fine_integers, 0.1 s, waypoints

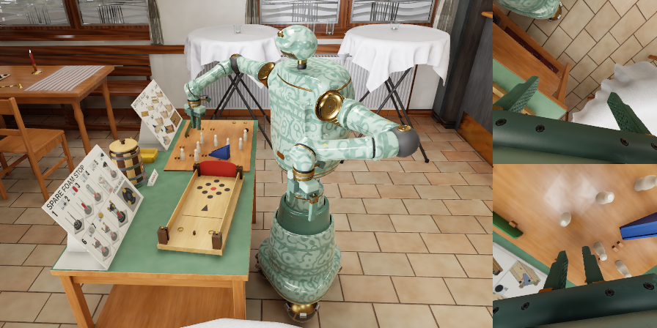R 365 -495 128, 1 0 -100, -42 91 0, 24. L 336 422 199, 0 0 -100, 0 100 0, 110. Base. Camera 933 1218 942, -39 -77 -51, -89 46 -2
36452,-49536,12757,-6700,30601,25,2423,33647,42177,19877,1,-31408,13,11000,0,0,0

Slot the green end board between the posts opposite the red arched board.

35784,-57074,11834,-10293,29599,-81,2423,33662,42175,19872,1,-31409,0,11000,-31,-55,-1
